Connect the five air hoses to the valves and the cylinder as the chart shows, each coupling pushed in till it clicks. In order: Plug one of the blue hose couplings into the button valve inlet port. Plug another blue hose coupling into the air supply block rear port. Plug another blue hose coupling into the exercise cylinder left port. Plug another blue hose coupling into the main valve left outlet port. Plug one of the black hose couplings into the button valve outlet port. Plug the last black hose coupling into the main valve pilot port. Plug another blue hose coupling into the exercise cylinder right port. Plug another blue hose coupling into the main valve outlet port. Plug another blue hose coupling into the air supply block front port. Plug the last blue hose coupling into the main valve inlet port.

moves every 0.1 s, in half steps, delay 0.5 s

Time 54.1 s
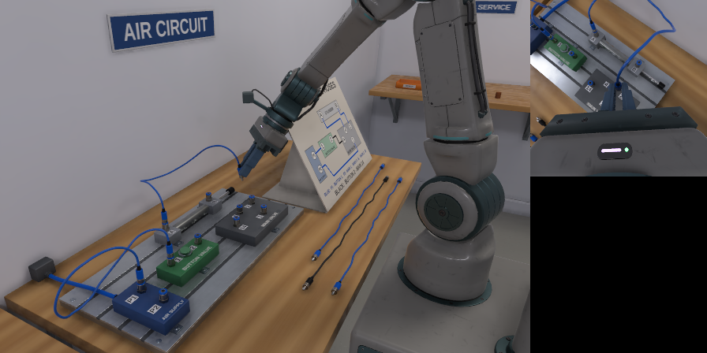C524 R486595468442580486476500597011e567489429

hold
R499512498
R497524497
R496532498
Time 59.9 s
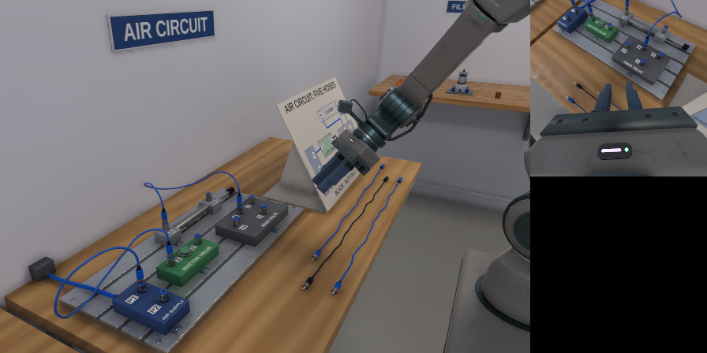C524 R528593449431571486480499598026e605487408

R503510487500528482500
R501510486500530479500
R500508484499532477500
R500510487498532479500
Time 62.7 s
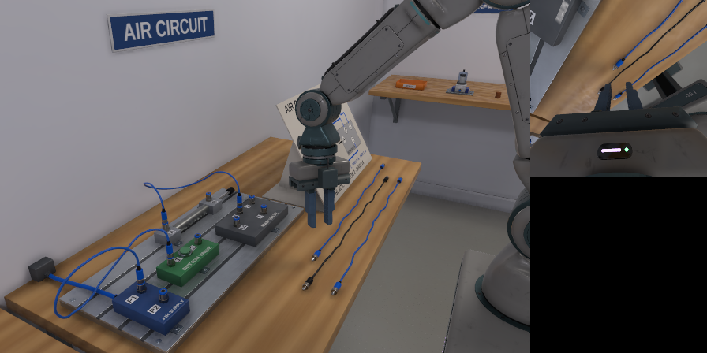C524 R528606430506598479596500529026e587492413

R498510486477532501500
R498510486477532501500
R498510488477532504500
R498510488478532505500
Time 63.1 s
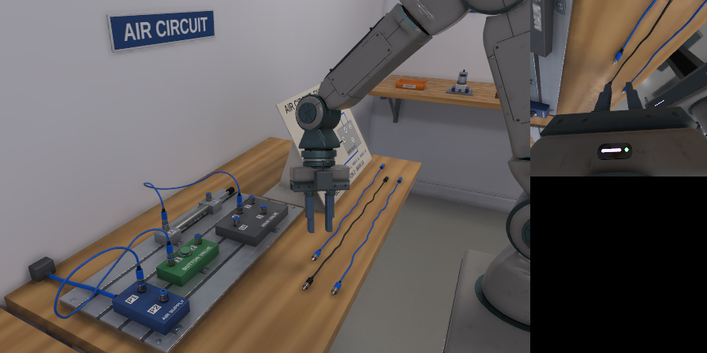C524 R528608427502593463600500506026e585493418

R500510487480532507500
R498510486480532507500
R498508488481530508500
R499508490482526507500
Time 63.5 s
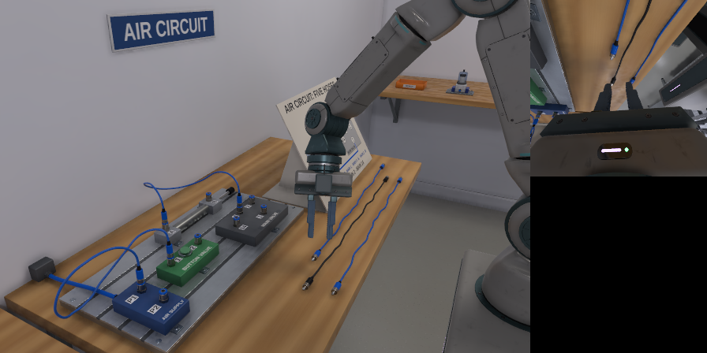C524 R527611424491586450598500482026e584495422

R501506492487522506500
R499506493490518506500
R499504496493512504500
hold
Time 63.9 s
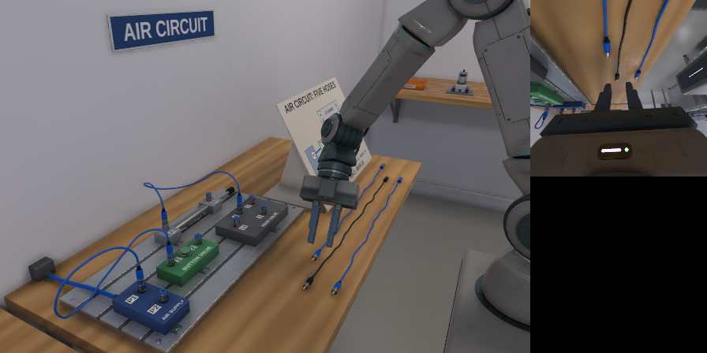C524 R527613422474577442592501460026e586496426

hold
R494508490500498500500
R486516478
R479526466500496500500
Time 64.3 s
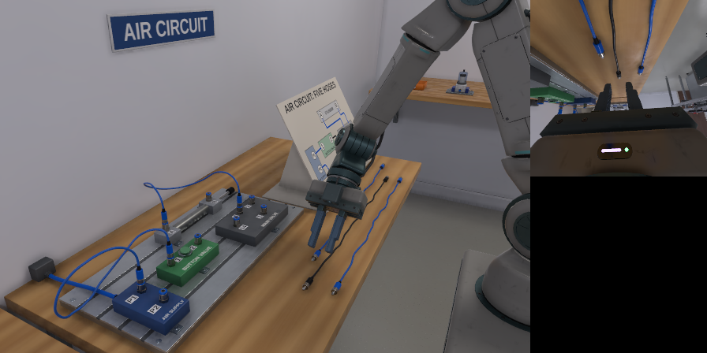C524 R527614420463571440585500448026e587497429

R476532460501496502500
R479536463
R483532470500498500500
R490524482
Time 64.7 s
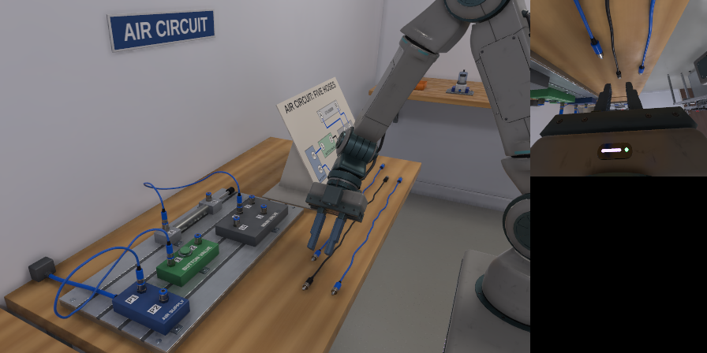C524 R526615418464571439586500448026e585497430

R495516491
R497510497
R499508498
R500508500
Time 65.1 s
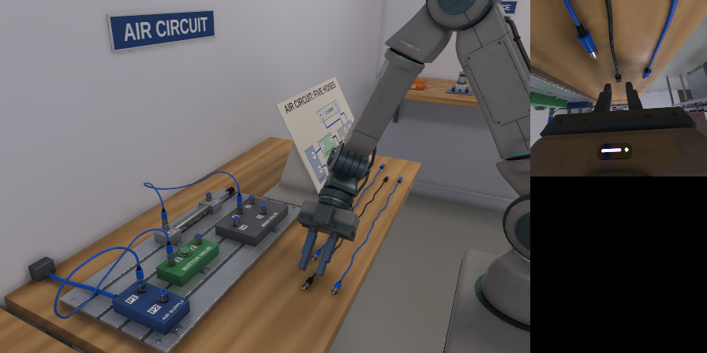C524 R521622410465571439587500450026e579501433

R500506500
R500506500
R500510500e492504499
hold
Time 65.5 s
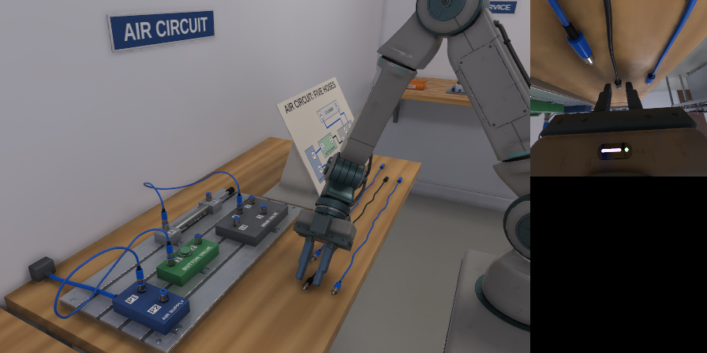C524 R521625409465571439587500450026e577503434

hold
R500510500503500500475
hold
hold
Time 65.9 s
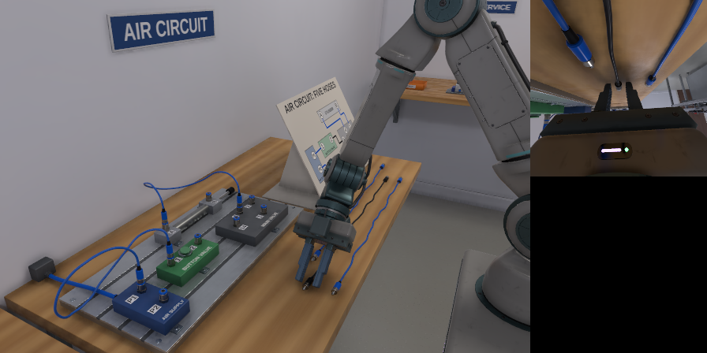C524 R521626409465570438587500450025e576504435

hold
R491508502
R492498499
R490486498504498499500
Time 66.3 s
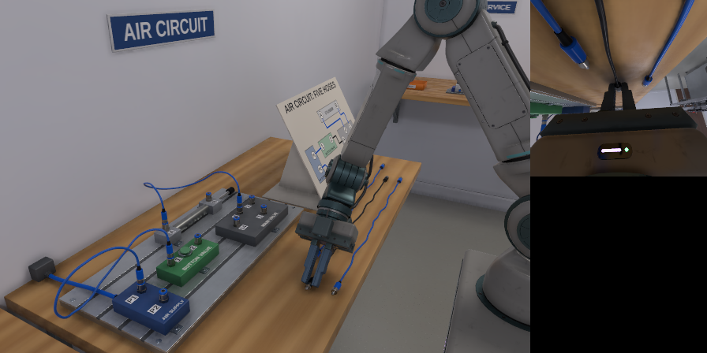C524 R522626409465570438587500451011e576504434

R494472490507494496500
R496464485512490495500
R493460480518486493500
R489458475521484490500
R486458470524480491500
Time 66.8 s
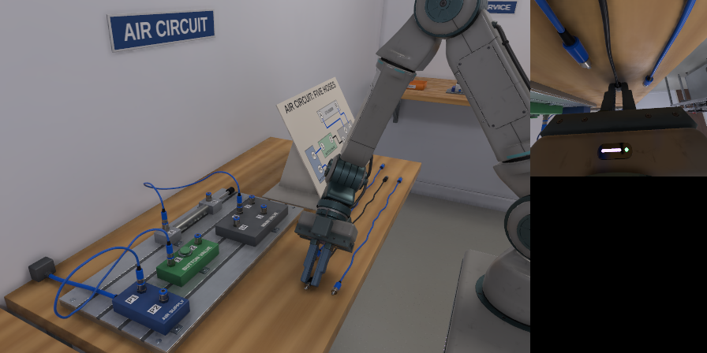C524 R520625409465571439587500451011e577503433

R484460472525478489500
R481462477528478490500
R477464482529478491500
R472464492529476494500
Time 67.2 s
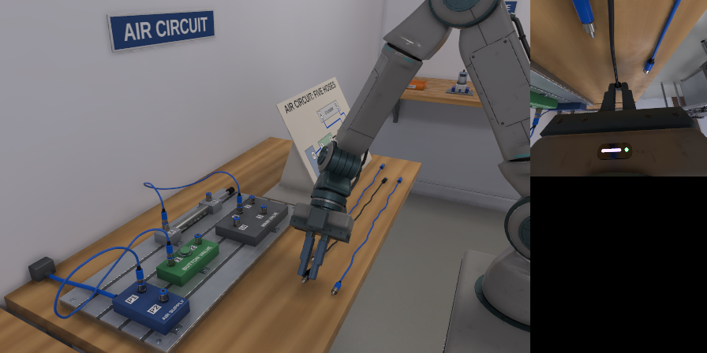C524 R519618405473578443591501458011e580496420

R470466502529476494500
R467466510530478496500
R464464517529478497500
R460464523530478498500
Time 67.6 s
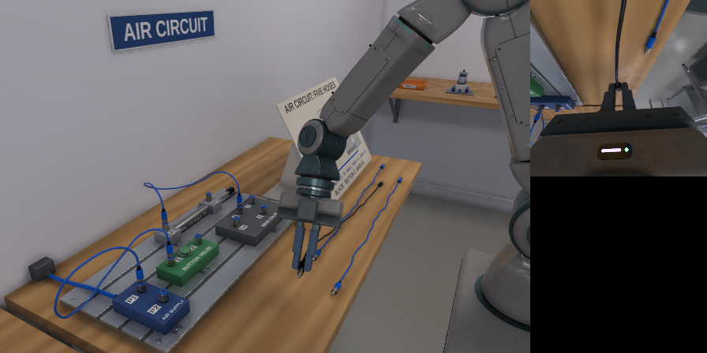C524 R516611400486588454596500471011e582493411

R458466528530478498500
R459468529530476501500
R459468529530476501500
R458468530529478504500
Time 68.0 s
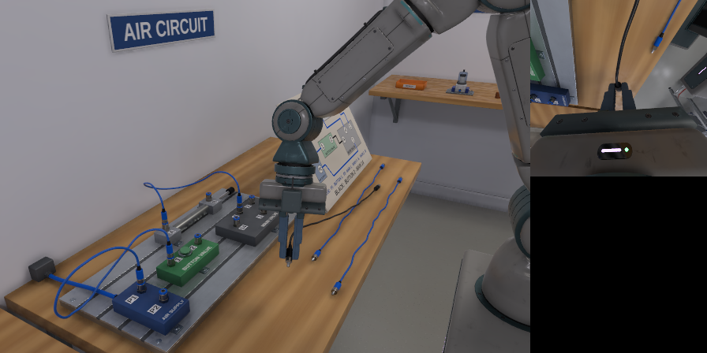C524 R509602401497597475600501490011e581492404

R455470533529478504500
R455474533531476505500
R455478533529476507500
R453484531529476510500
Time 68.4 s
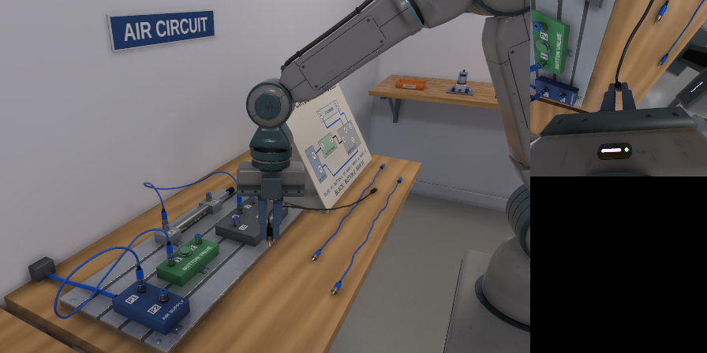C524 R501595406500600496600501507011e578493401

R455490533529478510500
R455498533527478511500
R453506531527478511500
R455514530527476514500
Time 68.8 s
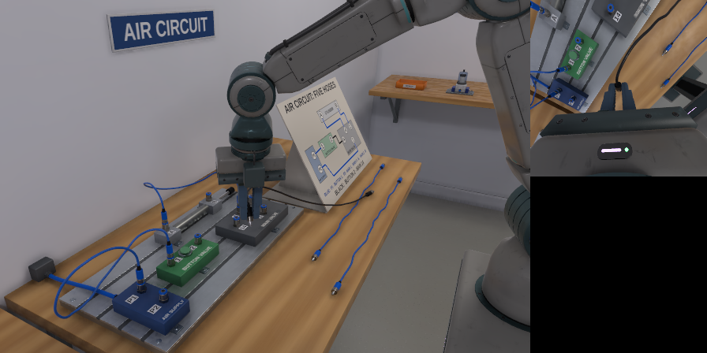C524 R491589413496598517597500524011e574494399

R458520528527476514500
R459526526526476515500
R461530525524478516500
R466532521521480516500
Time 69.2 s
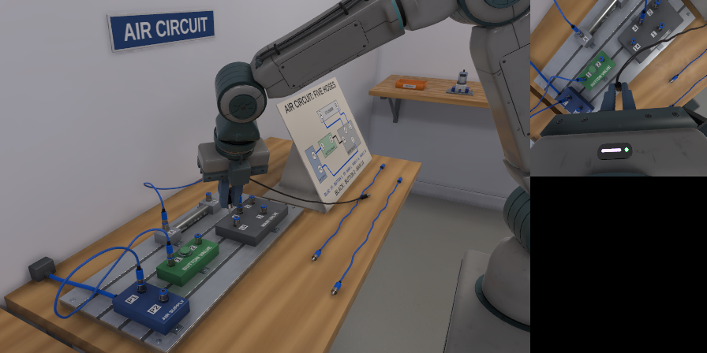C524 R482588420485593534592500540011e571496397

R471528519519482516500
R476524515516484513500
R483520511512488508500
R491512505507492505500
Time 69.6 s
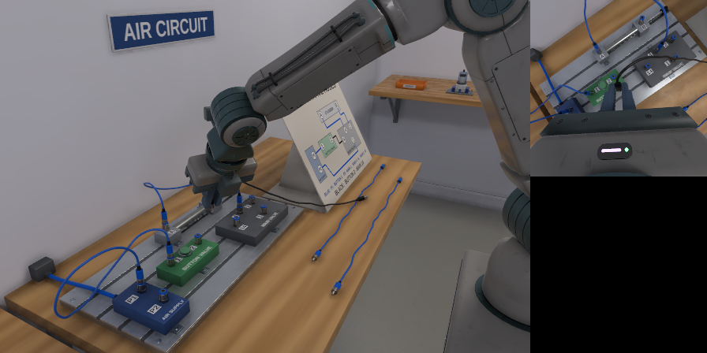C524 R474592425471584546585500553011e568498395

hold
hold
hold
hold
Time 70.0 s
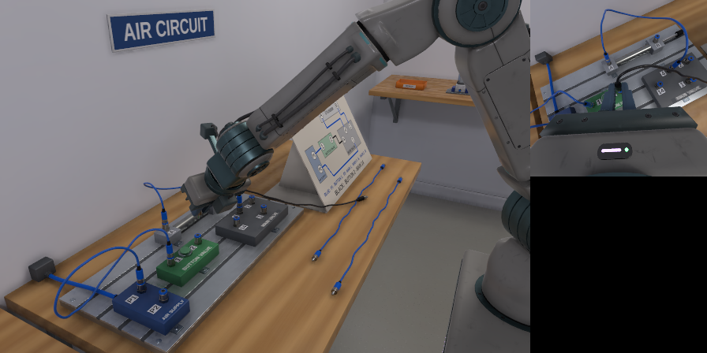C524 R466598430455572553576500565011e562501389

hold
hold
hold
hold
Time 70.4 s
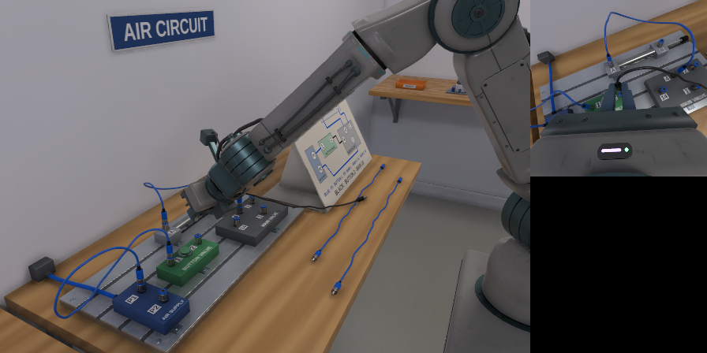C524 R466599430453570553574500567011e562502388

hold
hold
R501514502
R503528503
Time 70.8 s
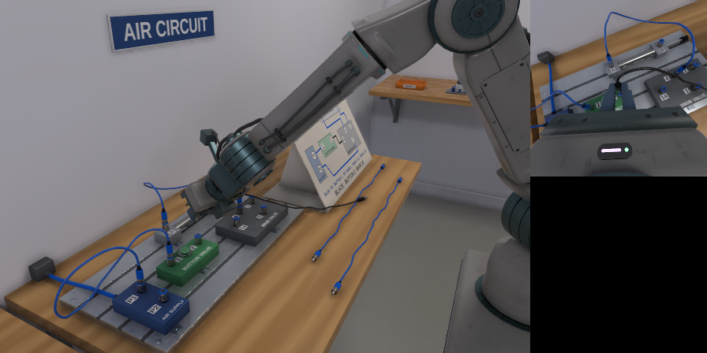C524 R466599430453570553574500567011e562502388

R503536503
R501536502
R500530500
R501522502
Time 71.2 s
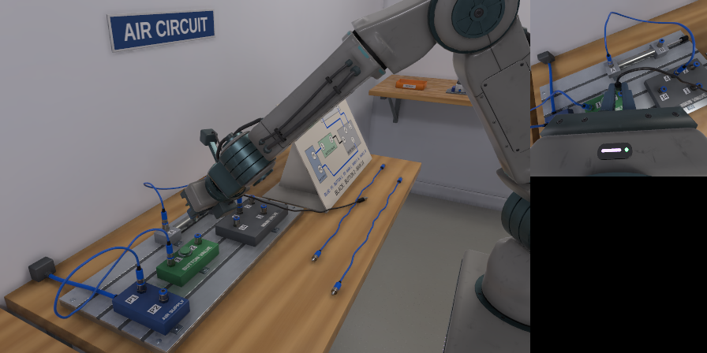C524 R466599430453570553574500567011e561502388

R502518499
R502520499499500498500
R502524499
R502526499
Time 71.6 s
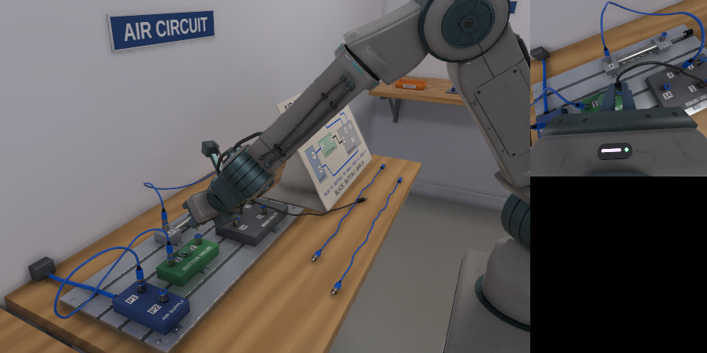C524 R466607431453570553574500567011e557505386

R502526499
hold
R502512499
R502506499
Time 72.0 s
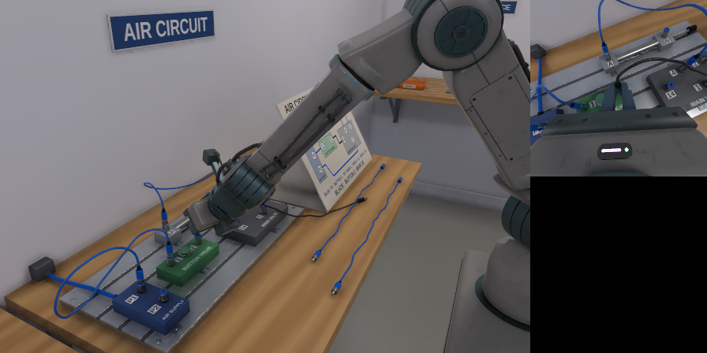C524 R466609431452569554575500567011e556506384

hold
hold
R500500500500500500500
hold
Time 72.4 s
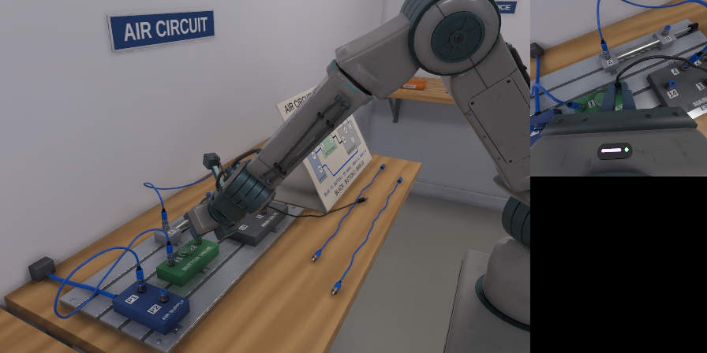C524 R466610431452569554575500567011e555507383

hold
hold
R500500500500500500515
hold
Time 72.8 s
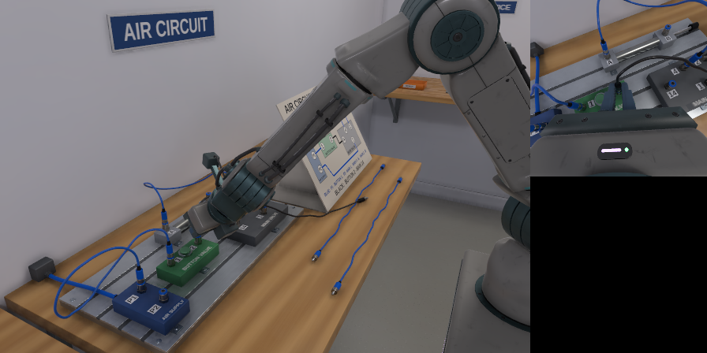C524 R466610431452570553575500567011e555507384

hold
hold
hold
R506496492499500498500
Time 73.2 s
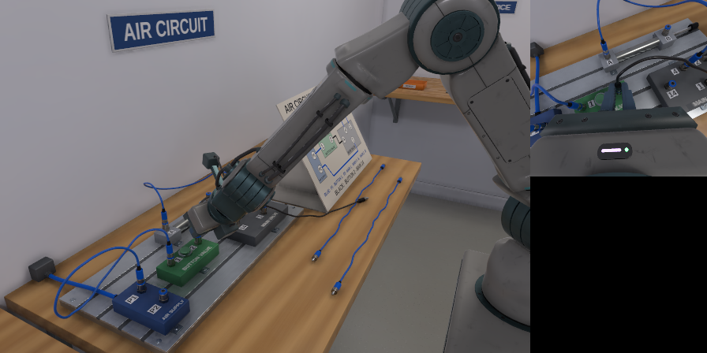C524 R466610431452570554575500567011e555507384

R514488486
R523478484496496498500
R528470487495492497500
R533458496494488492500
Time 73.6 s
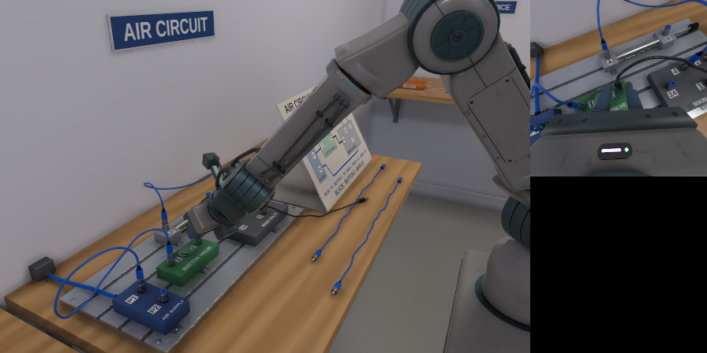C524 R466610431452570554575500567026e555507384

R538452502491484489500
R542446512488480486500
R544446521486476483500
R542446528486474480500
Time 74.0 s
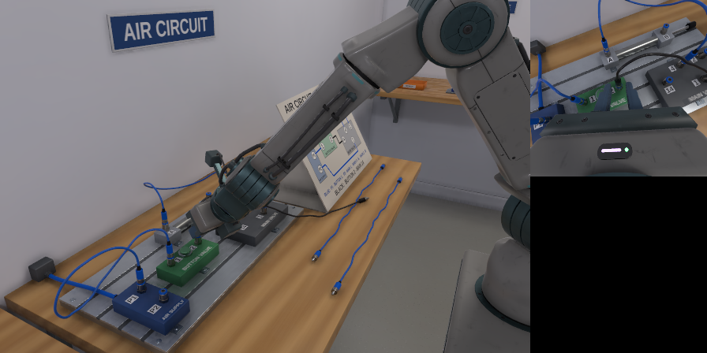C524 R469608429452571552574500567026e559504384

R544448531486472478500
R547454531486470478500
R548462533488470476500
R551470536489470475500
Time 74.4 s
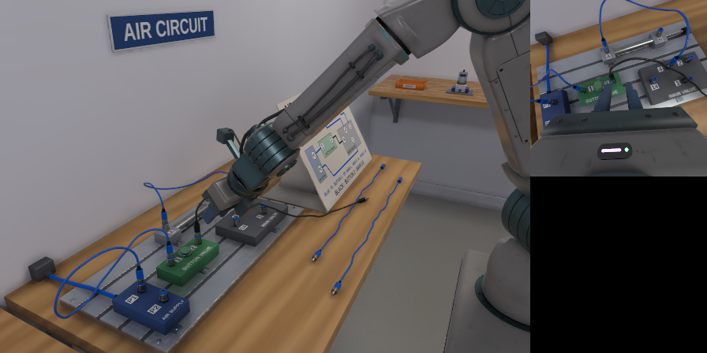C524 R476598429453577542566500575026e571496393

R552476534489470475500
R554482536491472476500
R555488537492472475500
R556494539494472474500
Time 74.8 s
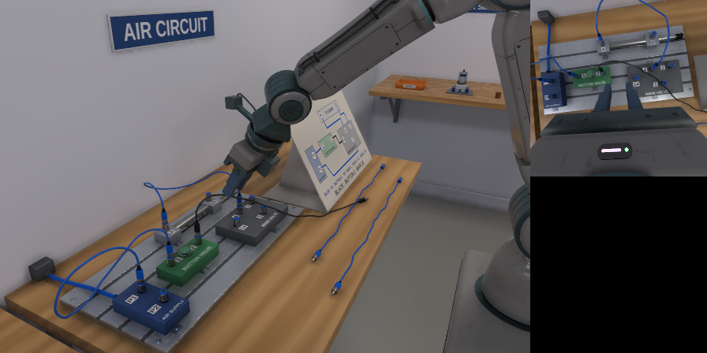C524 R487587435459588522547499588026e587490407

R558498540494472474500
R558500540497472474500
R555502540499472474500
R556504539501470473500
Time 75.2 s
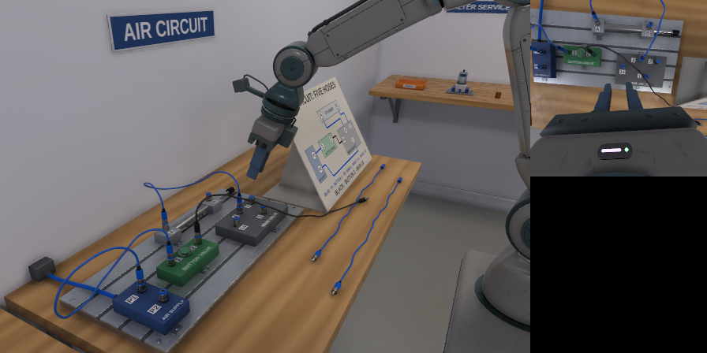C524 R498582443471595509528500596026e592490411

R558506540501472473500
R556510539502472475500
R555514540504472473500e497508524
R553518539505472475500
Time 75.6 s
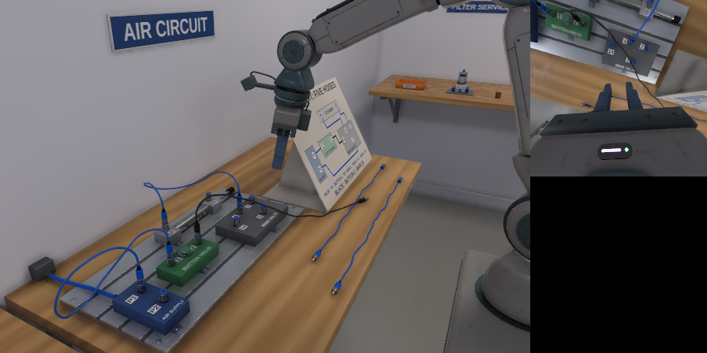C524 R510581451488599501507500600026e592491416

R552524537505472475500
R551530536508472475500
R548534535509472474500
R547538534511472475500
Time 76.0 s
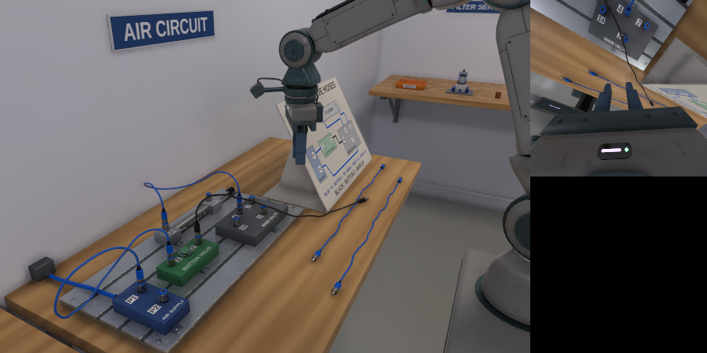C524 R521583459506600501486500599026e591492420

R545540532512472477500
R545540532513470478500
R544542534513470478500
R544544534513472478500
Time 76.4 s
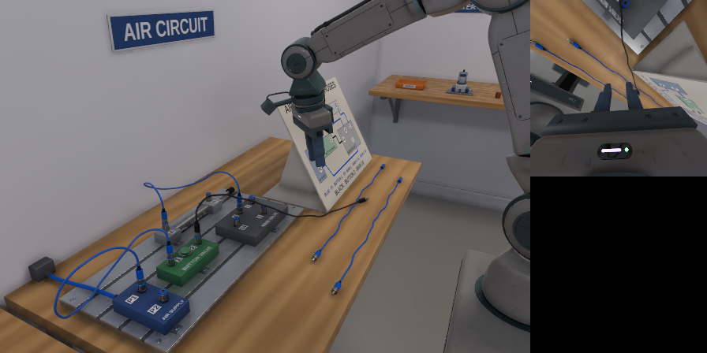C524 R532588467523597509465500594026e589494423

R544544534515472480500
R544544531519472482500
R543544529519472482500
R539542527517474483500
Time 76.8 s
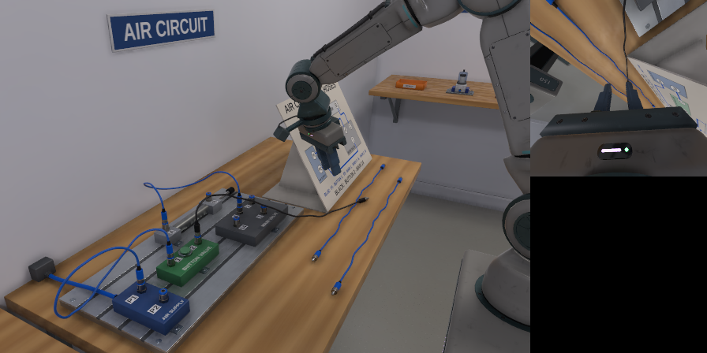C524 R542596474535591523446500584026e587495425

R535536526515476487500
R531530521512480490500
R523524515511484491500
R513514510
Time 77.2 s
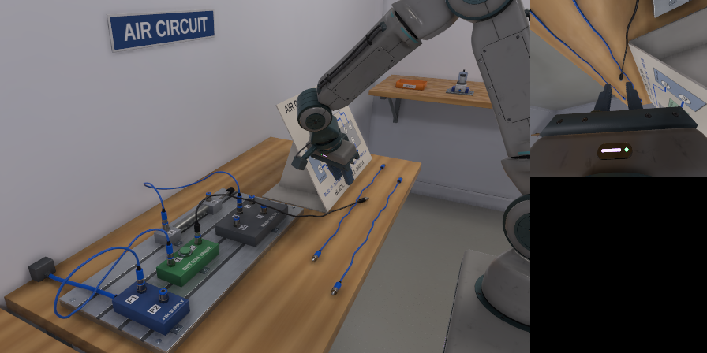C524 R551606481541581541430500572026e584497427

R504506505503496497500
hold
R500500500500500500500
R501500502501500502497
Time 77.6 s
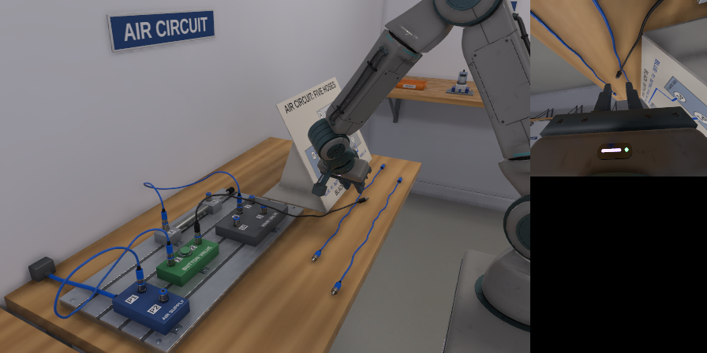C524 R559613486541573555419500559026e580499429

R509508511501502502500
R518518524500504500496
R525528539500506500500
R531534547500506500500
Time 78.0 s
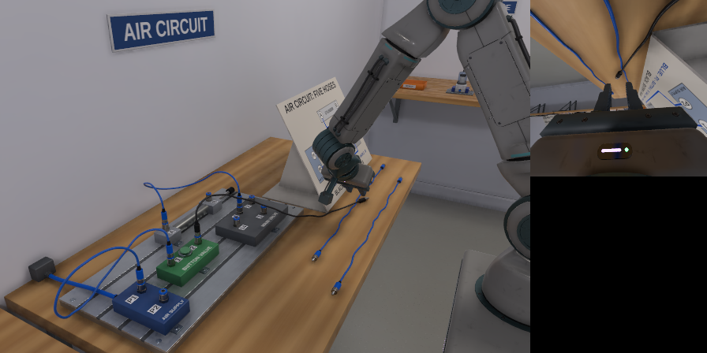C524 R559615487540571558418501557026e580499429

R528534539500506500500
R518528527
R507518512
R503512503
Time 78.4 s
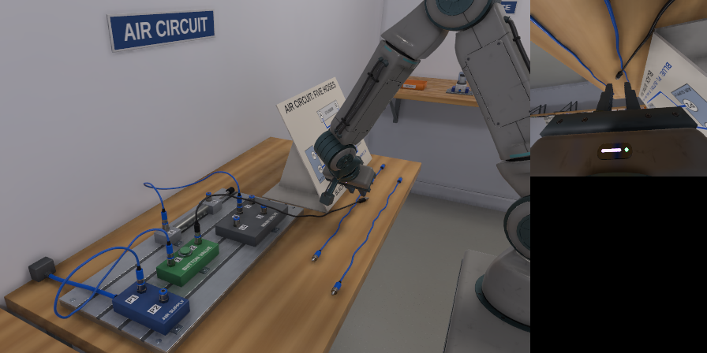C524 R562617490541571558419500558021e579501433

R503504497
R504502492
R507500489
R507500489
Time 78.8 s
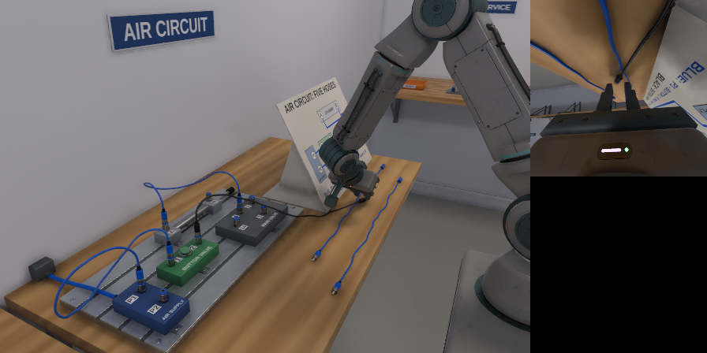C524 R567624498543571556421500561021e577505438

R505502493
R502506496e505502506
R502508499e504504507
R501508502e500504506
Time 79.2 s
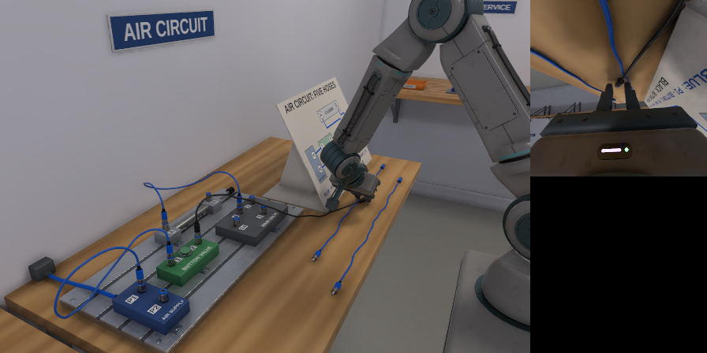C524 R567625497543571556421500561021e577505438

R500508500e497504505
R500508500e497504505
R500510500498500501497e495502504
R500510500498500501496e497502503
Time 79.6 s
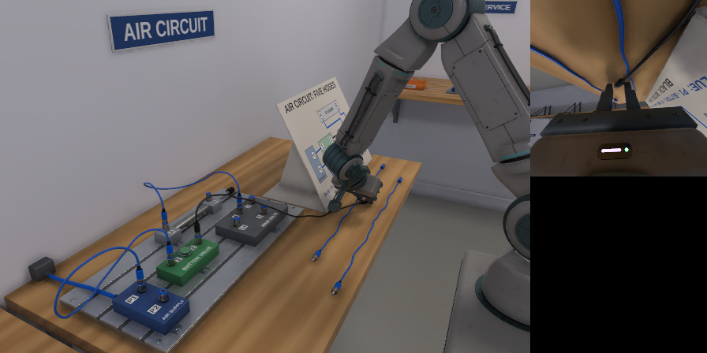C524 R568625496543571556421500561021e577505438

R500510500500500503510
R498510501500500503503
hold
R500510500
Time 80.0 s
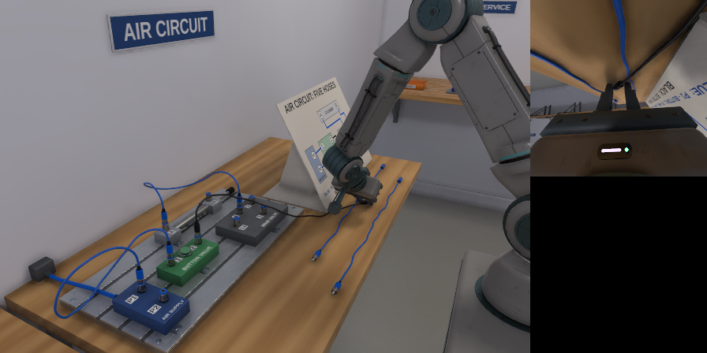C524 R568626496543570557421500561021e577506439

hold
hold
hold
hold
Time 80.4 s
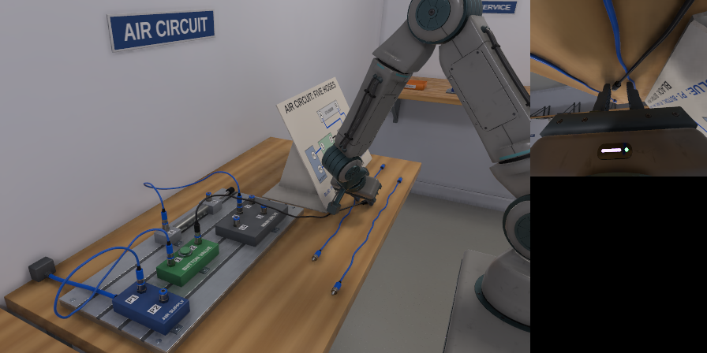C524 R569626496543570557421499561020e577506439

hold
hold
R500500500
R502492499500502500497
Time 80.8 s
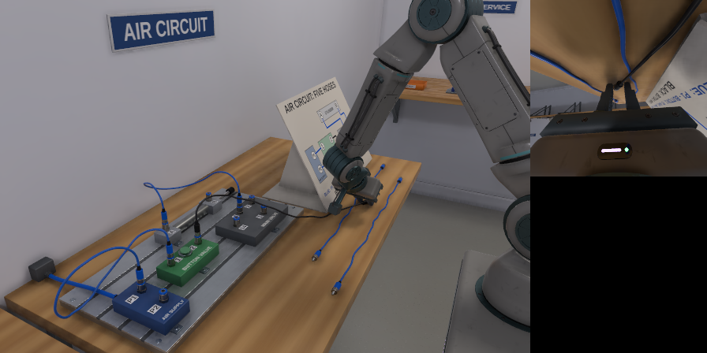C524 R569626496543570557421499561020e577506439

R502490499501502502496
R500494500501500502500
R501500502500500500497
R500500500500500500500
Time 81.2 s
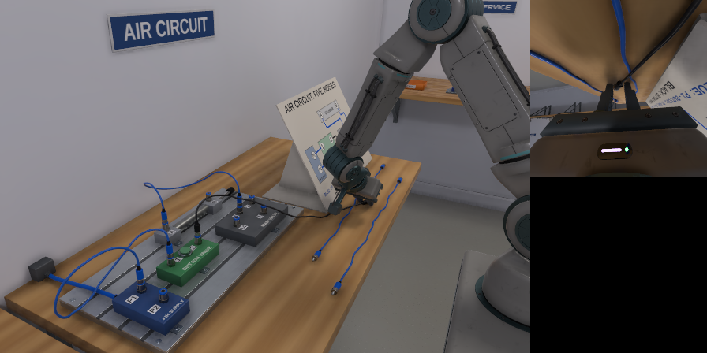C524 R569626496543570557421500561020e577506439

R500500500500500500497
hold
hold
hold
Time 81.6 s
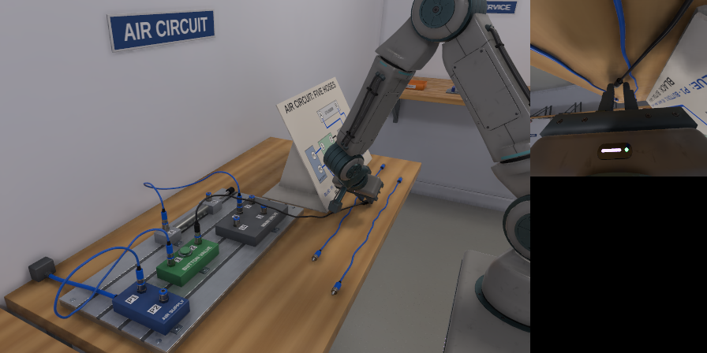C524 R569625495543570557421499561013e578505438

R500504500
R500508500
R500510500
R500512500
R500514500
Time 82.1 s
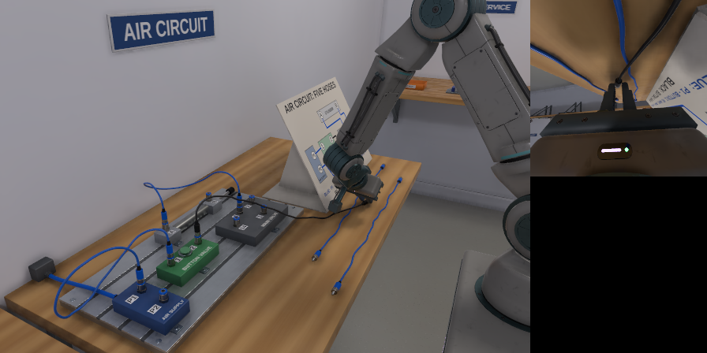C524 R569625495543570557421499561012e578505438

R500514500
hold
hold
hold
